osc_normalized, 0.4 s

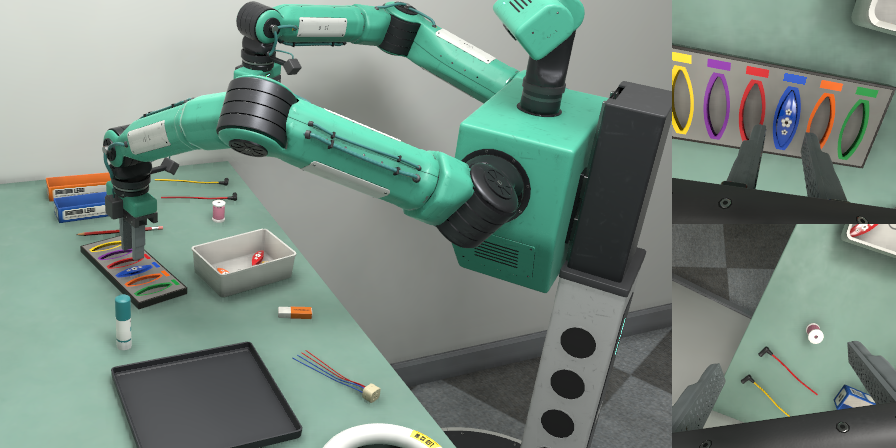R 614 61 225, 0 0 -100, 0 100 0, 110. L 664 397 64, 0 0 -100, -92 39 0, 33. Camera -268 1513 892, 37 -80 -46, -88 -46 8

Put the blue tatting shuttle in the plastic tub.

[0.000, 0.000, 0.000, 0.000, 0.000, 0.000, -1.00, -0.015, 0.002, -0.080, -0.002, -0.007, 0.000, 0.41]
